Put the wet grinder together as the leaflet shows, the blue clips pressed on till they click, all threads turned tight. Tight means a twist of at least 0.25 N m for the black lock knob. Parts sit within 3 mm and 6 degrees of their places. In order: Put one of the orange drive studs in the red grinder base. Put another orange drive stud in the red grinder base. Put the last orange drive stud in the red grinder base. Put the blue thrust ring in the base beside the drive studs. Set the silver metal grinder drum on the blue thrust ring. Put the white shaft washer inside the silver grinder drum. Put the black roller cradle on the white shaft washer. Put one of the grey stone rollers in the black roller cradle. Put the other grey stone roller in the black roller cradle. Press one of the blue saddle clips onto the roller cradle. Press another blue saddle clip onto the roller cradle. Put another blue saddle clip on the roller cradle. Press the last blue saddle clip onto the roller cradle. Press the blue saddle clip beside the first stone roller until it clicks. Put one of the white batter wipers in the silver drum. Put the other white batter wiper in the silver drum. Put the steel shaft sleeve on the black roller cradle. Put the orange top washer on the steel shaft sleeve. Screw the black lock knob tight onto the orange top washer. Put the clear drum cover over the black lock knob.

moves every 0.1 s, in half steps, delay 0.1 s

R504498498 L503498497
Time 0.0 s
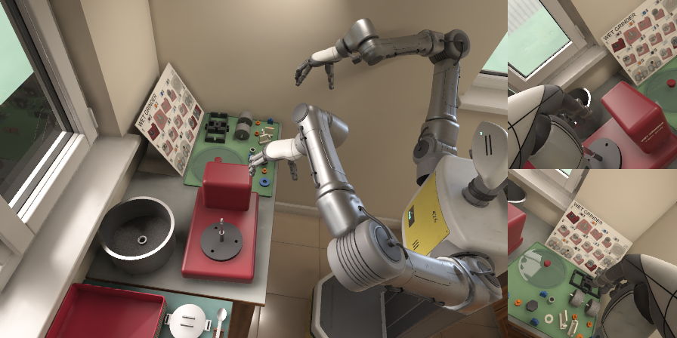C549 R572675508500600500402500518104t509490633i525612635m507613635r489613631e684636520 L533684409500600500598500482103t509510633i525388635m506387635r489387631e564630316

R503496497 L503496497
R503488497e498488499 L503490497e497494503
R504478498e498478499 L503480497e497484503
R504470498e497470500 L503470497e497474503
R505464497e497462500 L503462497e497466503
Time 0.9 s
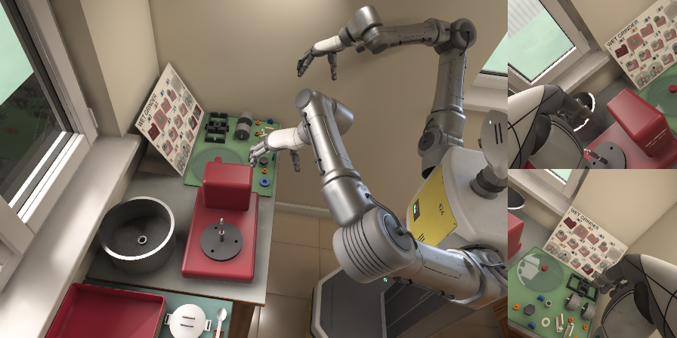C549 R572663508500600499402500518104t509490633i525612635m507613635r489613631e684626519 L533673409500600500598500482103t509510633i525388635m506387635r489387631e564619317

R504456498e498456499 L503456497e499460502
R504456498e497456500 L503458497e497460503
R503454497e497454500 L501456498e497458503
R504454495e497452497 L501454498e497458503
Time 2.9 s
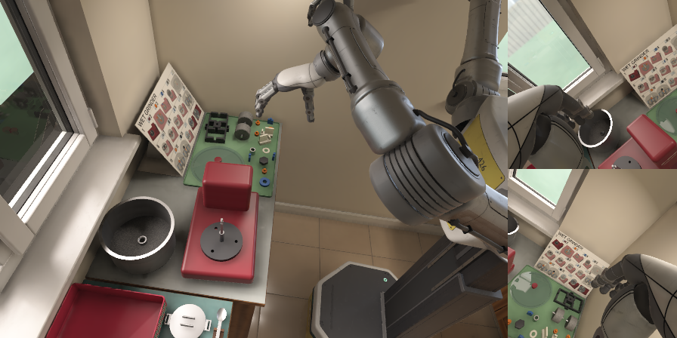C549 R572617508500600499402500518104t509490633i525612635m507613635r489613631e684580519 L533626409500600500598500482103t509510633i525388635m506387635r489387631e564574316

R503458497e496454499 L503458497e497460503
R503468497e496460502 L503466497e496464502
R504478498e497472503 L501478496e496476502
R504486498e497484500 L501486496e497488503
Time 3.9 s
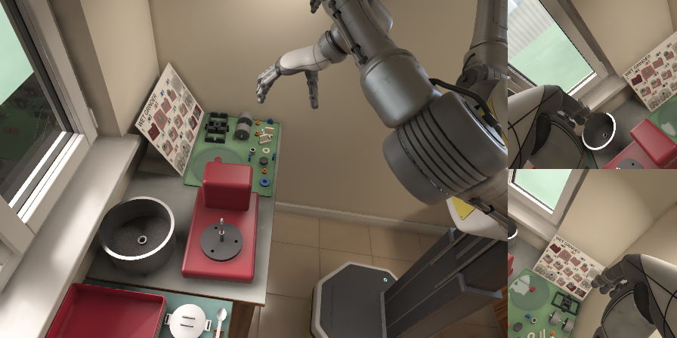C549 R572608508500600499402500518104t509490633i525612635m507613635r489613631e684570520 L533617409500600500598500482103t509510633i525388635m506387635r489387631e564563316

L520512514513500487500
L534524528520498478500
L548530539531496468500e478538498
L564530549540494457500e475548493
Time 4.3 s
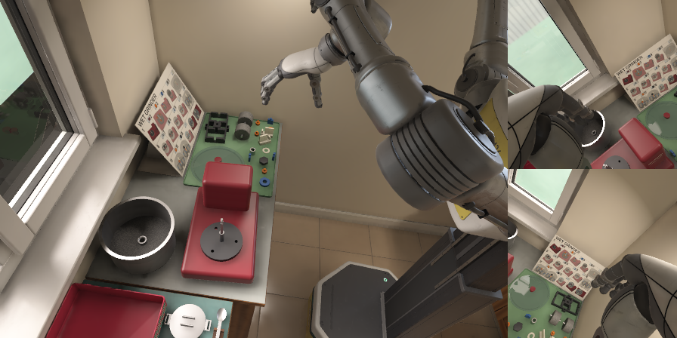C549 R572608508500600499402500518104t509490633i525612635m507613635r489613631e684569520 L537620413508599508598493482103t509510633i525388635m506387635r489387631e562566316

L577524557547490445500e470562489
L589512562554484433500e467576486
L593492563560476420500e465590482
L589466559562470404500e466602478
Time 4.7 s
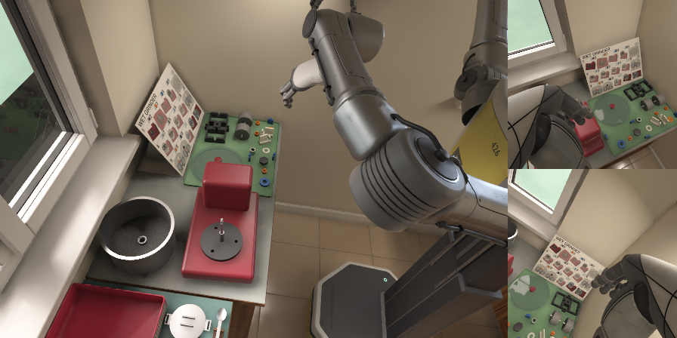C549 R572608508500600499402500518104t509490633i525612635m507613635r489613631e684570520 L553624426541582539591463482103t509510633i525388635m506387635r489387631e556578314

L572440551562464391500e471610472
L542418537560458378500e477622471
L506402518556454363500e484636466
L461396497552450349500e494644467
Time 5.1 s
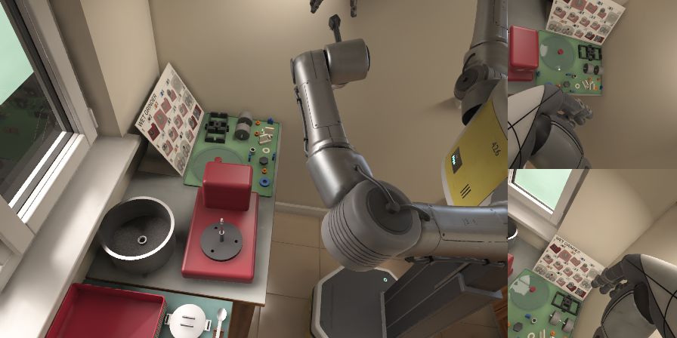C549 R572608508500600499402500518104t509490633i525612635m507613635r489613631e684570520 L569611440563514576550417475103t509510633i525388635m506387635r489387631e551598309

L416404476549448331500e502648466
L372432455546450316500e514654467
L337482435543454303500e526660467
L318546417540460298500
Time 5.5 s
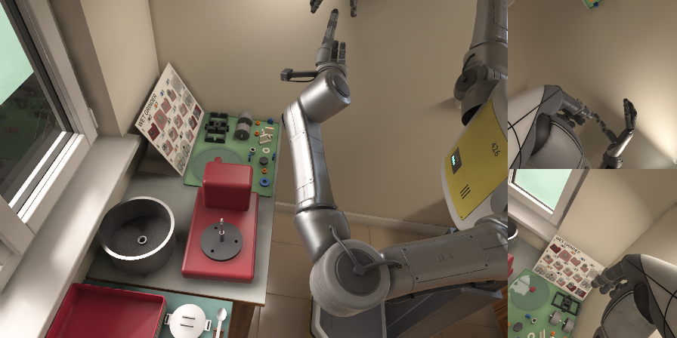C549 R572608508500600499402500518104t509490633i525612635m507613635r489613631e684570520 L550589437498442582459426447103t509510633i525388635m506387635r489387631e551625301

R505498497 L323614404538464294500
L353672399535466297500
L395716397533466303500e572638471
L443732392530466319500e583630467
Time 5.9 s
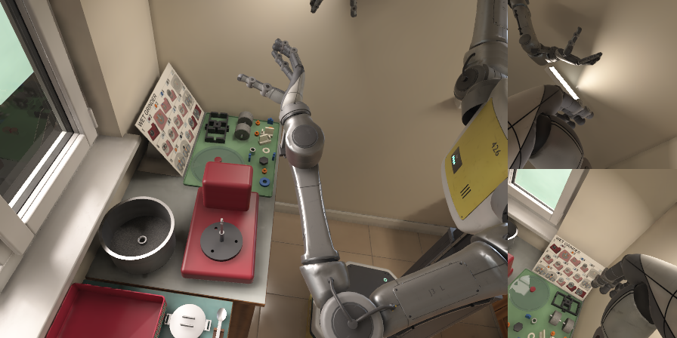C549 R572608508500600499402500518104t509490633i525612635m507613635r489613631e684570520 L511611418419496559444533424103t509510633i525388635m506387635r489387631e560654293

L482710382531464347500e589608454
L502674373530462377500e591582442
L512646371527460396500e590562439
L522628377526462408500e588548442
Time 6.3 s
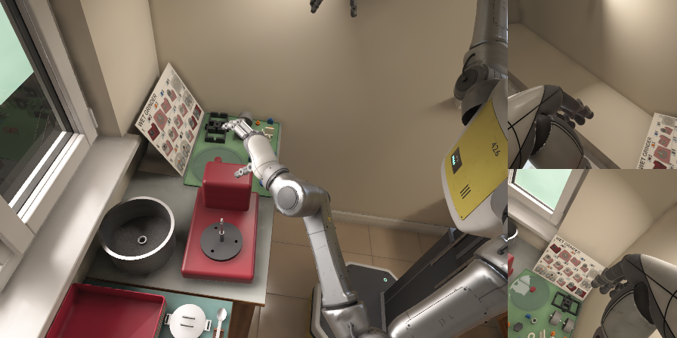C549 R572608508500600499402500518104t509490633i525612635m507613635r489613631e684570520 L505657394446568550528570434103t509510633i525388635m506387635r489387631e578676283

L531614389523462418500e583538449
L534598401519464428500e573528454
L536582414516468439500
L535568428513472449500
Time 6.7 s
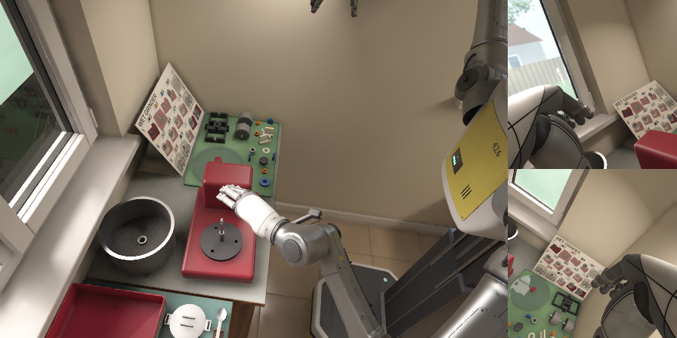C549 R572607508500600499402500518104t509490633i525612635m507613635r489613631e684570520 L512682371479582554579547460103t509510633i525388635m506387635r489387631e596685272

L532554441510476459500
L526538455507482469500
L519526469504488480500
L511512483502494488500
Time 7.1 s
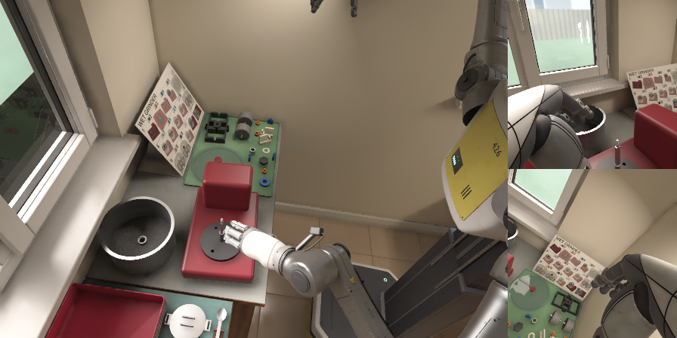C549 R572607508500600499402500518104t509490633i525612635m507613635r489613631e684570520 L519694359495581559595522478103t509510633i525388635m506387635r489387631e607688266

L505504494
hold
hold
hold
hold
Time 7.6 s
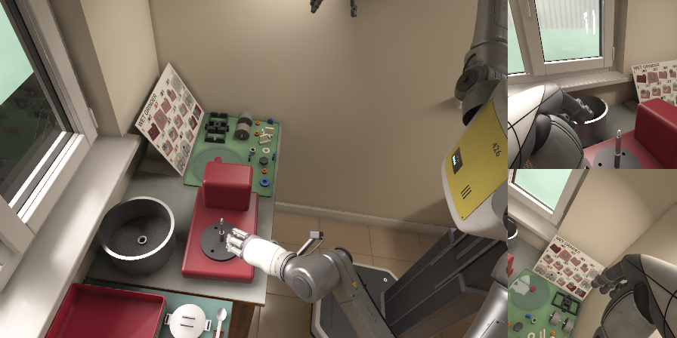C549 R572607508500600499402500518104t509490633i525612635m507613635r489613631e684569520 L520696357497581559597517481103t509510633i525388635m506387635r489387631e609688265

hold
L504496498
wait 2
L503498497
B504501501
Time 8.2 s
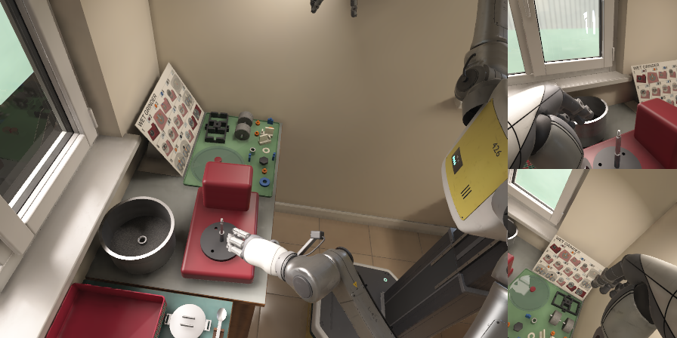C549 R572608508500600499402500518104t509490633i525612635m507613635r489613631e684569520 L520696357497581559597517481103t509510633i525388635m506387635r489387631e609688265

B512503503
B523505505
B534507507
B543509509
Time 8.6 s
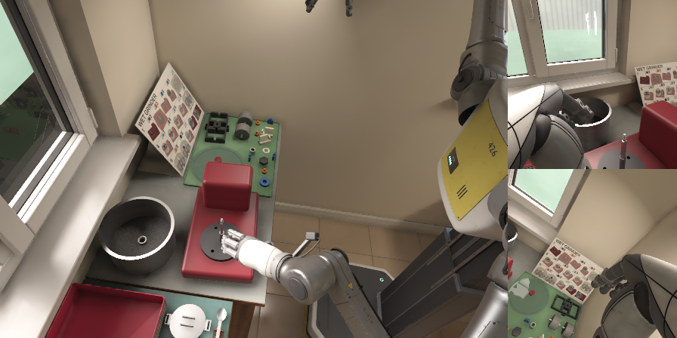C549 R566607507500600499401500517104t509490633i525612635m507613635r489613631e678569519 L515695355496581559597518482103t509510633i525388635m506387635r489387631e605688264

B549511510
B552512511
B554512511
B552511511
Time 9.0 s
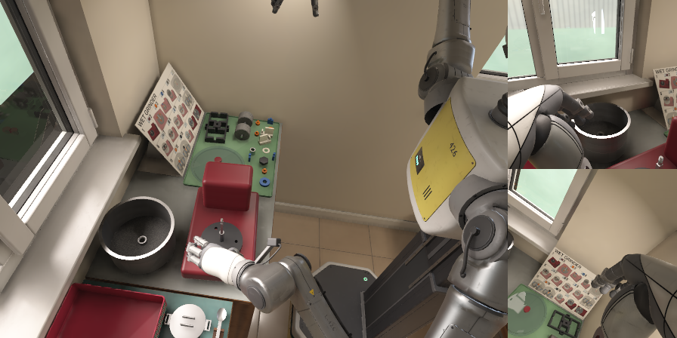C549 R539608503500600499401501514104t509490633i525612635m507613635r489613631e654569519 L493696350495581559597517485103t509510633i525388635m506387635r489387631e588688262

B547510510
B540509509
B531507507
B520504504
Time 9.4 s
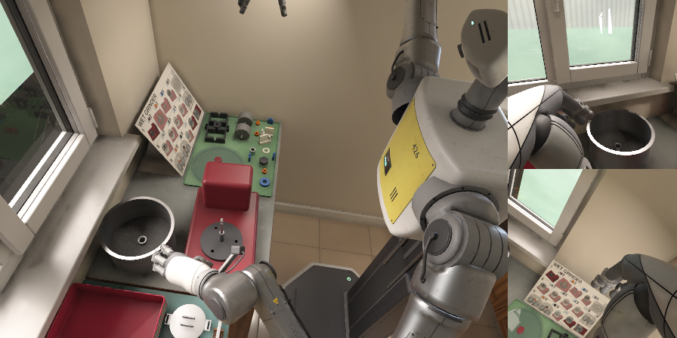C549 R516608498501600499401501511104t509490633i525612635m507613635r489613631e630570518 L475696344493581559598517488103t509510633i525388635m506387635r489387631e571688258

B509502502
hold
hold
hold
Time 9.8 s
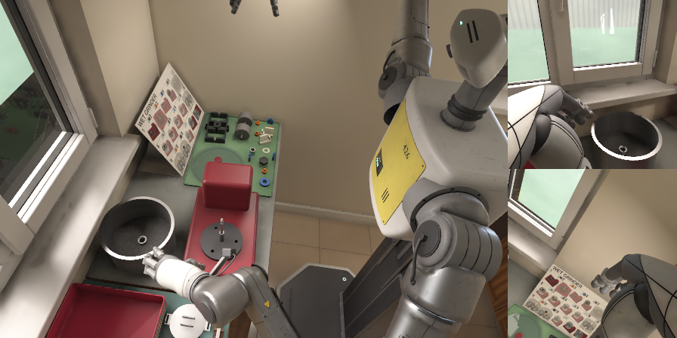C549 R512607496500600500401500511104t509490633i525612635m507613635r489613631e623570517 L472695342493581559598517488103t509510633i525388635m506387635r489387631e567688257

hold
hold
hold
hold
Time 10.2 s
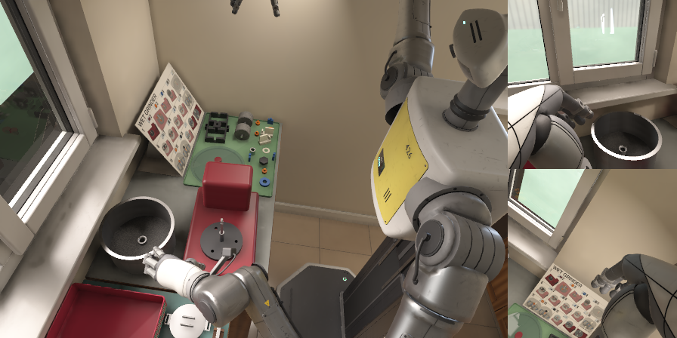C549 R512608497500600500401501511104t509490633i525612635m507613635r489613631e623569517 L471696343493581559598517488103t509510633i525388635m506387635r489387631e567688257

hold
hold
hold
hold
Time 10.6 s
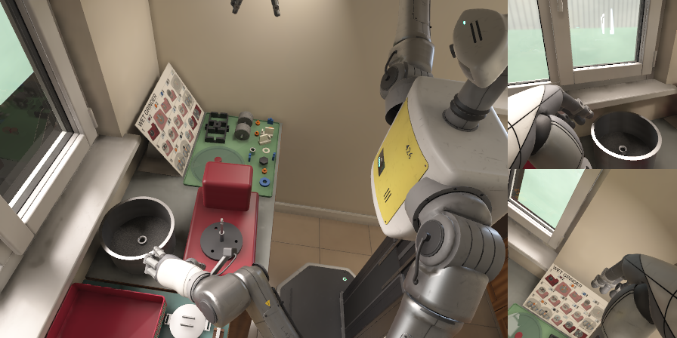C549 R512607497500600499401500511104t509490633i525612635m507613635r489613631e623570517 L472695342493581559598517488103t509510633i525388635m506387635r489387631e567688257

R500506503
R497520510e493522515
R494538521499498502500e486544527
R487556528500496503500e481564536
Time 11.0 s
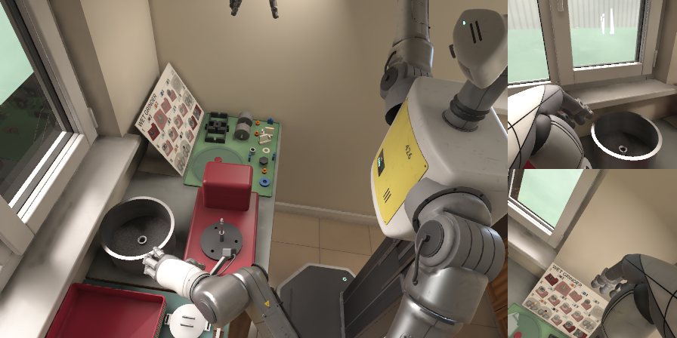C549 R511610498500600499401500511104t509490633i525612635m507613635r489613631e623571518 L472696342493581559598517488103t509510633i525388635m506387635r489387631e567688257

R482574529500494503500e477580541
R477592522500492503500e469598545
R470606512500490503500e465614544
R466616498500490503500e457626537
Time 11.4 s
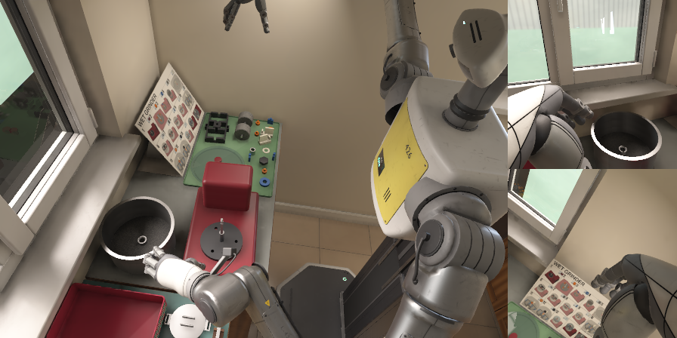C549 R506627504498600499400499506104t509490633i525612635m507613635r489613631e618588526 L472695343493581559598517488103t509510633i525388635m506387635r489387631e567688257

R462620477501488506500e449640528
R460618457502484507500e441648516
R458614440501482508500e441650503
R456604424500482510500e438640491
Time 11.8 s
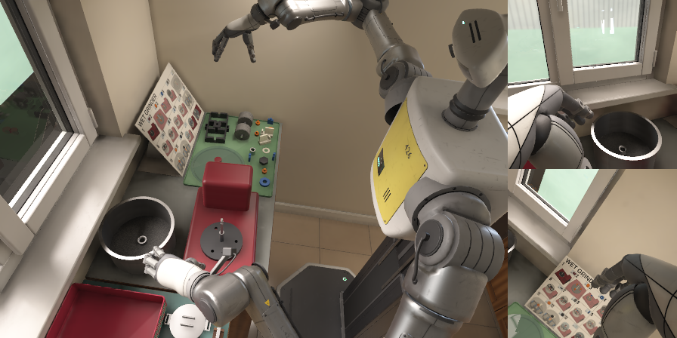C549 R497653499495600499400495496104t509490633i525612635m507613635r489613631e608615532 L472695343493581559598517488103t509510633i525388635m506387635r489387631e567688257

R462592410500482510500e439630479
R467578404500484510500e441620471
R472560408500486510500e450604467
R479546414500486510500e457584468
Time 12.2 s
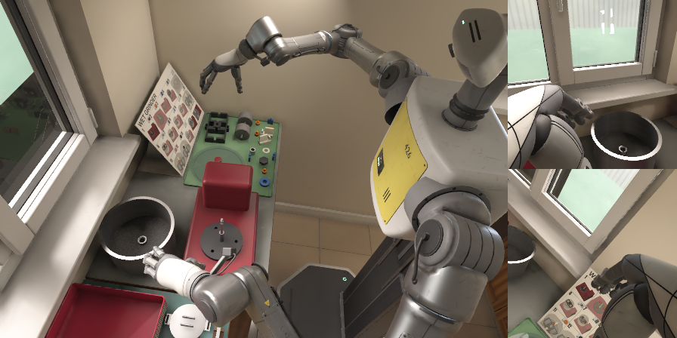C549 R488671480489599498402489484104t509490633i525612635m507613635r489613631e596642529 L472695343493581559598517488103t509510633i525388635m506387635r489387631e567688257

R485532429498488509500e467564471
R490520448499492507500e478548477
R497510469499496504500
hold
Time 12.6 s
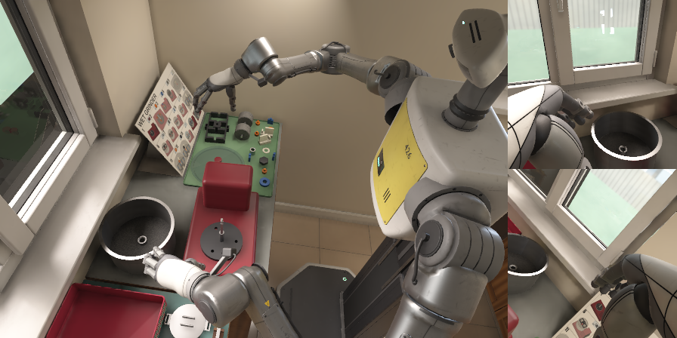C549 R485678467484599496404483477104t509490633i525612635m507613635r489613631e589656523 L472695342493581559598517488103t509510633i525388635m506387635r489387631e567688257

hold
hold
hold
hold
R503496500
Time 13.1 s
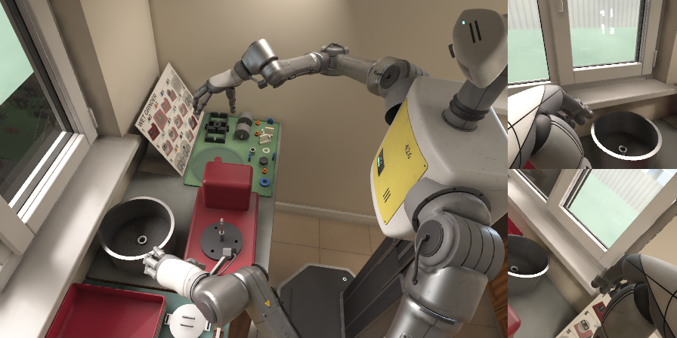C549 R485678466484599496404483477104t509490633i525612635m507613635r489613631e588657522 L472696342493581559598517488103t509510633i525388635m506387635r489387631e567688257

hold
R504496498
hold
hold
hold
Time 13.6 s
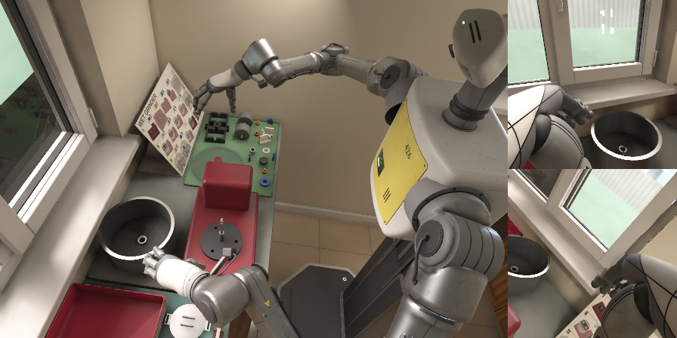C549 R485678466484599496404483477104t509490633i525612635m507613635r489613631e588657522 L472695342493581559598517488103t509510633i525388635m506387635r489387631e567688257

Ri499500500m500493500r500498500
Ri496500500m499472494r499479500
Ri493500500m499446474r499445485
Ri493500499m500446451r500438458
Rm501469458r501459444
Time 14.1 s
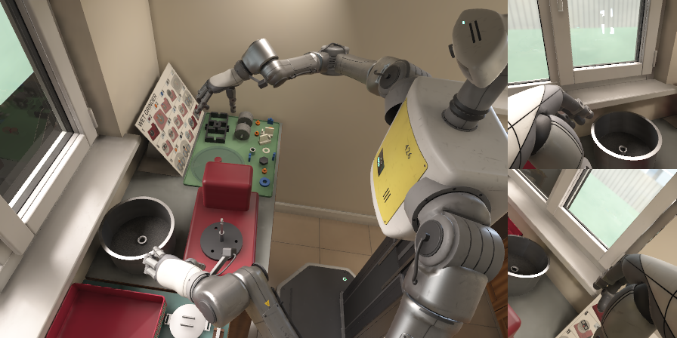C549 R485678466484599496404483477083t509490633i519611635m506566618r487569623e588657522 L472696342493581559598517488103t509510633i525388635m506387635r489387631e567688257

Ri498502499m501491479r502487459
Rm501498492
Rm500499494r501500495
R504502501t501504501i499500500r500500498 Lt500498500i500502500m500502500r500502500
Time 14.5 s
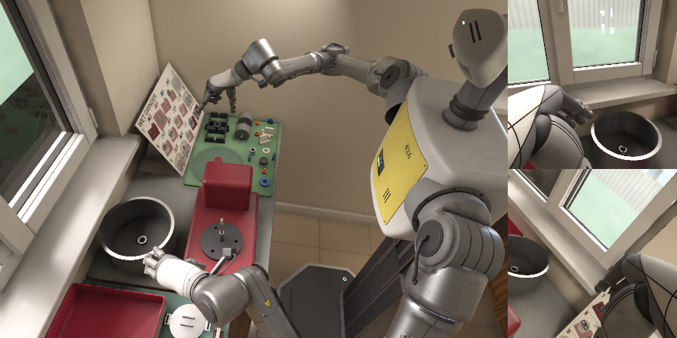C549 R485678466484599496404483477072t509490633i516609635m507547584r489544573e588657522 L472696342493581559598517488103t509510633i525388635m506387635r489387631e567688257

R515518504t501507501i500496500 Lt501495501i500505501m500505500r500505500
R528538507500498500500t501509500i500493500 Lt501492500i500508500m500508500r500508500
R545562511500498497500t501510500i500491500 Lt501491500i500509500m500510500r500510500
R557578515501498496500t502510500i500491500 Lt502490500i500510500m500511500r500510500
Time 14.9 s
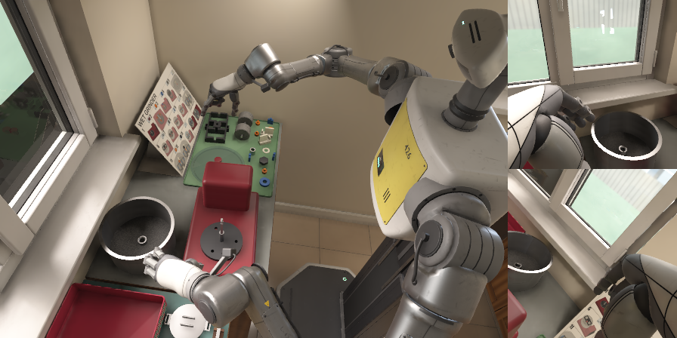C549 R488684467484599496404483476060t510499634i516603636m506547580r489544571e592659522 L472696342493581559598517488091t510503634i525396636m506394635r489394631e567688257

R565592519502496494500t502510500i500490500 Lt502490500i500509500m500511500r500510500
R571598521502496494500t502510500i500490500 Lt502490500i500510500m500510500r500510500
R572602522503496493500t502511500i500490500 Lt502490500i500510500m500510500r500511500
R573600521502496491500t502510500i500489500 Lt502489500i500511500m500511500r500511500
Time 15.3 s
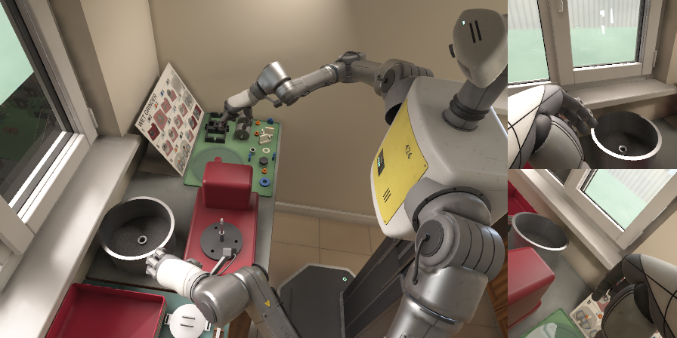C549 R502703472488599497404487474041t512512634i516590636m506547580r489544571e608663523 L472695342493581559598517488066t512490634i525408636m506408635r489407631e567688257

R572600519501496493500t501509500i500489500 Lt502489500i500511500m500511500r500511500
R571600521502496494500t501508500i500489500 Lt500497500i500502500m500501500r500505500
R571602521503496493500t501507500i500489500 Lt501488498i500507499m500503499r500504500
R571602521503496493500t501507500i500494500 Lt500501500i500503500m500503500
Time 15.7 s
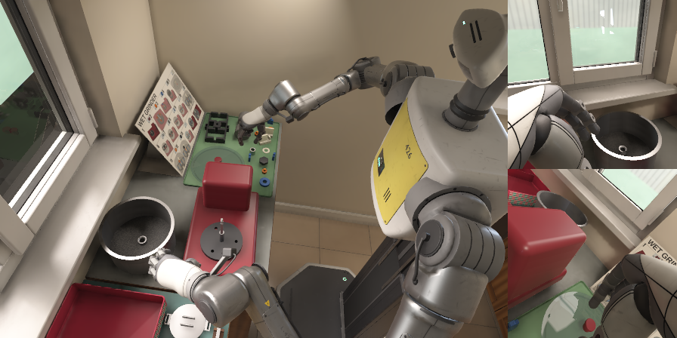C549 R517725476493600498405493471022t514523634i516576636m507547580r489544571e623667521 L472695342493581559598517488046t514480634i525418636m506417635r489418631e567688257

R569602520502496494500t500502500 Lt500499501r500502500
R565602519502496494500t500506499i501490498m500500499r500500499 Lt500494500i500504500m500502500
R554600516502496494500t500499500i500497500m500501500r500499500 Lt500500501i500499500m500501500
R540590511501498496500t500502500m500500501 Lt500501500i500499500
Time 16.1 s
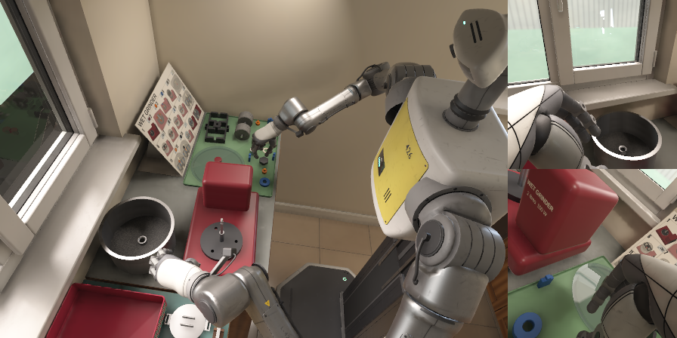C549 R531747481498600499405498468012t515529634i517567635m507547579r489544571e634670517 L472695343493581559598517488035t515474634i525424635m506421635r489421631e567688257

R523572506t500503499i500498499m500500501
R512550502501500498500t501514497i502488496m500500497r500501498
R504526498t500501500i499502500m500501500r500501500
Rt499499501i499502501m500500501
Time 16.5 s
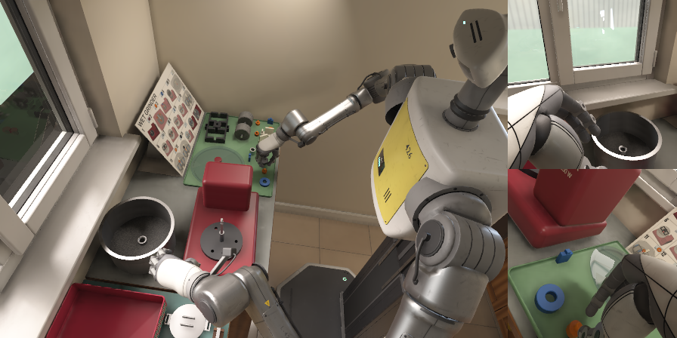C549 R536761482500600500406500467002t516536632i518561633m507547578r489544570e637676513 L472696343493581559598517488039t514477634i525422635m506421635r489421631e567688257

Rt499495502i498508502
hold
R500500500
R500512500
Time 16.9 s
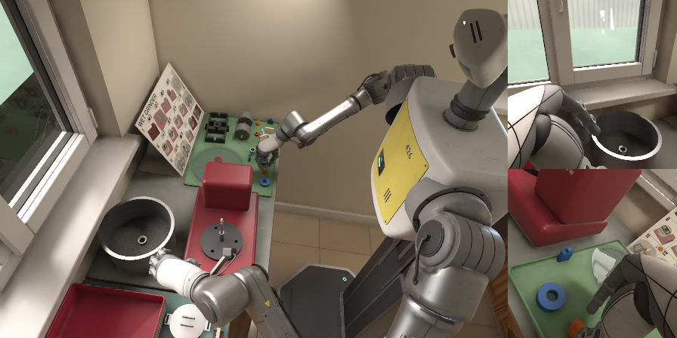C549 R535761482500600500406500467010t515531634i516569635m507547580r489544571e636676513 L472695343493581559598517488039t514477634i525422635m506421635r489421631e567688257

R500522500i500501500
R503524500
R503520500
hold
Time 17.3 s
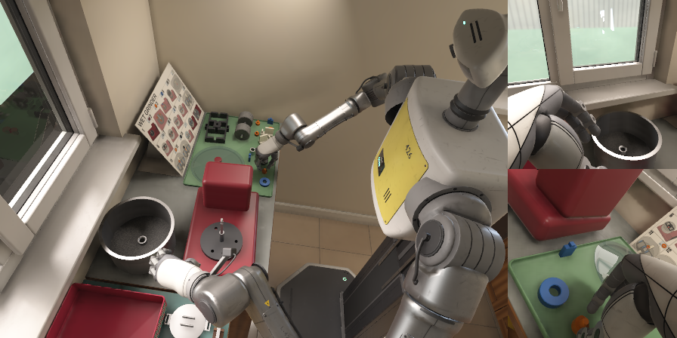C549 R535766482500600500406500467011t515531634i517569635m507547580r489544571e636678512 L472696343493581559598517488039t514477634i525422635m506421635r489421631e567688257

R501502498
hold
hold
Rt500502500i500499500 L505498504506500499500t500499500i500502500m500501500r500502500
Rt501505500i500496500 L505498509511500496500t500497500
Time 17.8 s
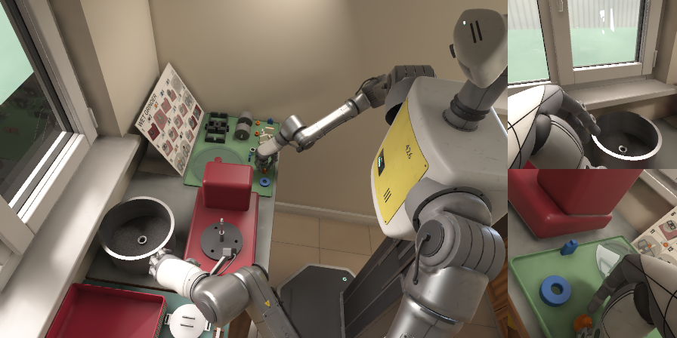C549 R535767482500600500406500467011t515531634i517569635m507547580r489544571e635679511 L472695343493580559598517488039t514477634i525422635m506422635r489421631e567688257

Rt501505500 L507498511517502495500t500493499i500504499m500502500r500502500
Rt501505500i501496500 L507498511519502495500t500499500i500501500m501500500
Rt501504500i501495500 L507500511523502493500m500501500
Rt501504500 L508500512529502493500
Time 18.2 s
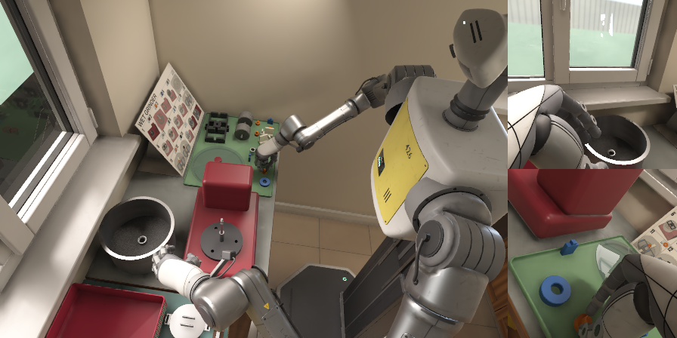C549 R535767482500600500406500467002t516537634i517565635m507547580r489544571e635679511 L473695346496573568598515489033t515473634i525425635m507423635r489423631e568689258

Rt501504500i500495500 L509500515533502491500
R503496500t500502499i500498499 L510500516533502491500
R503476500t501506498i501494498m500500498r500500499 L510502516533502491500
R501448498498500499500t501511496i502489496m500500496r500500497 L509502518533504491500
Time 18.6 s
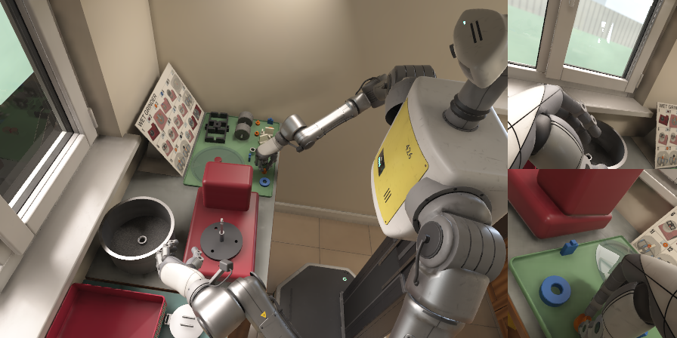C549 R535766482500600500406500467000t517539635i517562636m507547580r489544571e636679511 L475695350502555583599511491034t514475634i525424635m506424635r489423631e572692259

R497418495492506494500t501513496i502488496 L509500518533504491500
R492396491482514488500t501513496i502488496m500500497r500500497 L509502518533502491500
R485384480474522481500t501512496m500500497r500500497 L509502518533502491500
R480380468468528476500t501512496m500500497r500500497 L511502519533502491500
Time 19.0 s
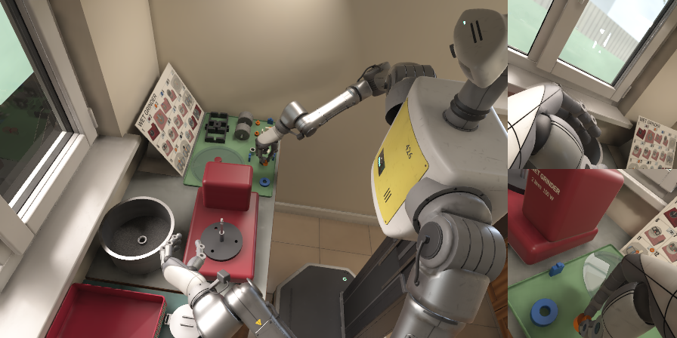C549 R534748481505599491404503474000t517540634i518561635m507547576r489544567e635670517 L476694354507533594599506491034t514475634i525424635m506424635r489423631e574693260

R472384455463530473500t501512496m500500497r500500497 L509502518532502490500
R466390444463530473500t501512496m500500497r500501497 L507502516532502490500
R458400430463530473500t501512496m500500497r500501497 L505502517528502491500
R454410420463530473500t501512496m500500497r500501497 L506502518523502493500
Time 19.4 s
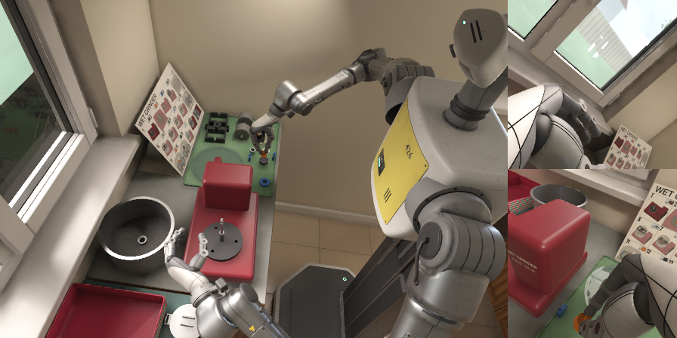C549 R528725470518592464402517492000t517540634i518561635m507547572r489545563e626660524 L478694358510510599599502490034t514475634i525424635m506424635r489423631e575696262

R452420413463530473500t501512496m500500497 L507500523515502497500
R450430409463530473500t501512496m500501497r500501498 L507498526507502498500
R449438405465530474500t501512496r500502499 L506498521
R447446400465530474500t501512496 L504498511
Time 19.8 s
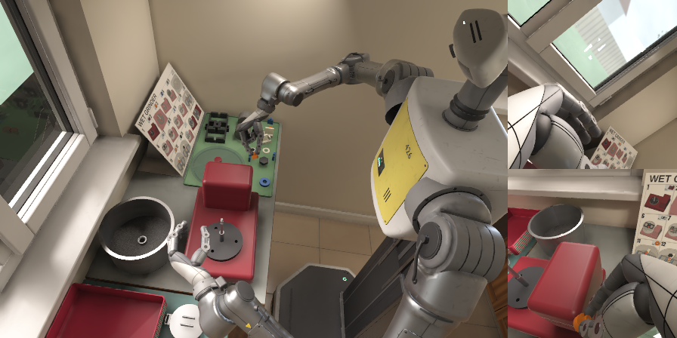C549 R518708450524574437407536507000t517540634i518561635m507548568r489546560e611664523 L479694364511500599599500489034t514475634i525424635m506424635r489423631e575699267

R446456395463530475500t501512496
R445462394463530475500t501512496
R446468392465532474500
R447474390465532474500
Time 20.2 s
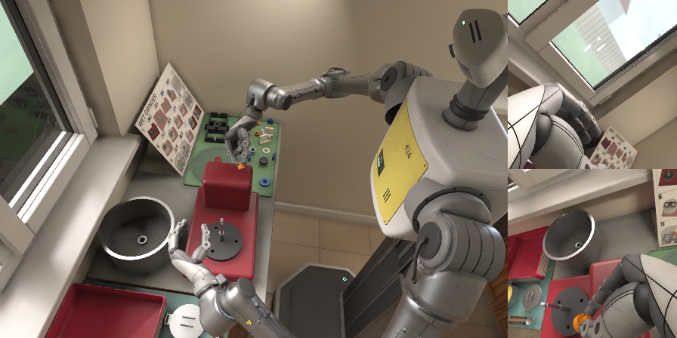C549 R506698428520550416418556514000t517540634i518561635m507548568r489547560e595676513 L479694365511501599599500489034t514475634i525424635m506424635r489423631e575699268

R447482390463532475500
R447486388463532475500 L503498500502500501500
R445490386463532475500
R445496386465530474500
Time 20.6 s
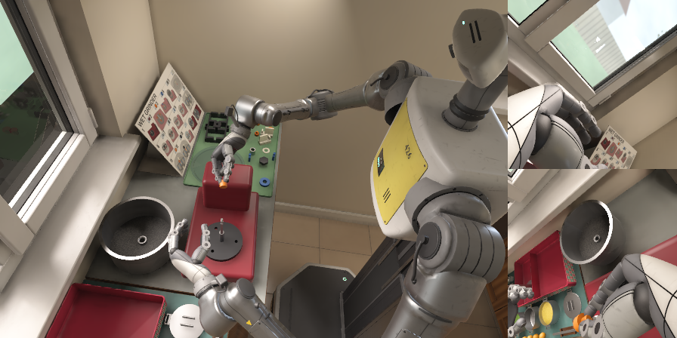C549 R494694404507523403434574513000t517540634i518561635m507548568r489547560e582689497 L479694365511500599599500489034t514475634i525424635m506424635r489423631e575700268

R450502393469528478500
R456504405475524483500
R467504427483516489500
R476504450491510495500
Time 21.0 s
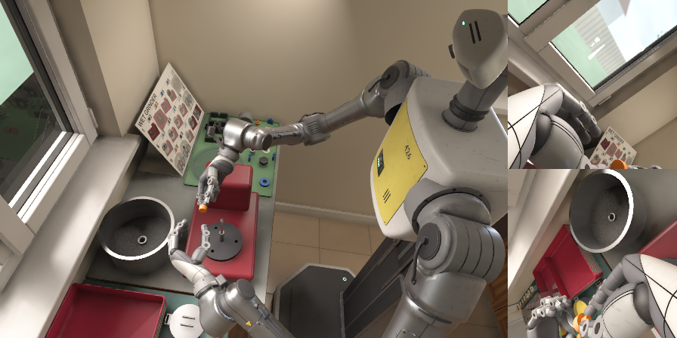C549 R483693382492503400449586507000t517540634i518561635m507548568r489547560e574700475 L479694364511500599599500489034t514475634i525424635m506424635r489423631e575700268

R489504476
hold
R502500504500502500500
hold
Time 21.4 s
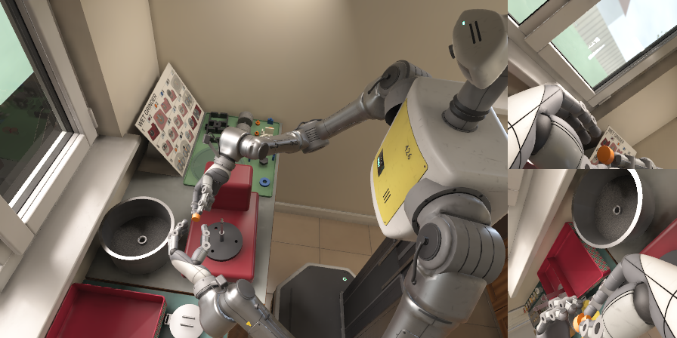C549 R480694377489501401450586506000t517540634i518561635m507548568r489547560e572702467 L479694364511500599599500489034t514475634i525424635m506424635r489423631e575700268

hold
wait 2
L502498504
hold
hold
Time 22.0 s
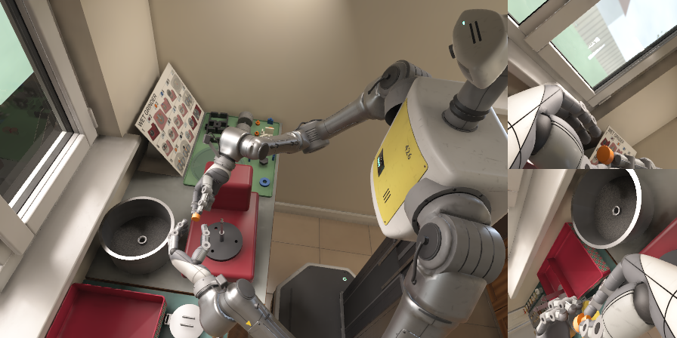C549 R480694377489500401450587506000t517540634i518561635m507548568r489547560e572702467 L479694365511500599599500489034t514475634i525424635m506424635r489423631e575700268

hold
L501498511
L501496524497502500500
L502496530
L503496525
